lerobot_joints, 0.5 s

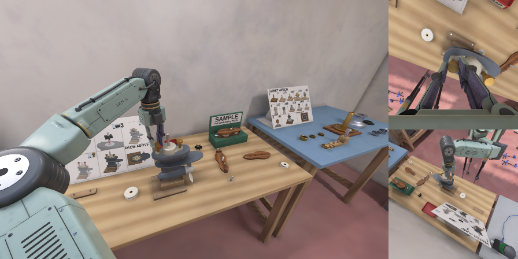R joints -46 112 75 83 -111 -106 109, 752 10 1044, 0 0 -100, 48 -88 0, 24. Torso joints 619. Base. Head -14 29. Camera 244 -22 1375, 85 -21 -49, -24 -97 0
{"j1.pos": -46.5, "j2.pos": 111.5, "j3.pos": 75.3, "j4.pos": 83.3, "j5.pos": -110.7, "j6.pos": -106.3, "j7.pos": 108.6, "grip.pos": 20, "t1.pos": 619.0, "forward.pos": 0.0, "left.pos": 0.0, "turn_left.pos": 0.0, "pan.pos": -14.1, "tilt.pos": 29.3}

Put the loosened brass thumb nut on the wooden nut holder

{"j1.pos": -47.6, "j2.pos": 116.3, "j3.pos": 80.3, "j4.pos": 83.3, "j5.pos": -115.6, "j6.pos": -101.7, "j7.pos": 50.9, "grip.pos": 0, "t1.pos": 618.6, "forward.pos": 0.1, "left.pos": 0.0, "turn_left.pos": 0.0, "pan.pos": -14.1, "tilt.pos": 29.3}
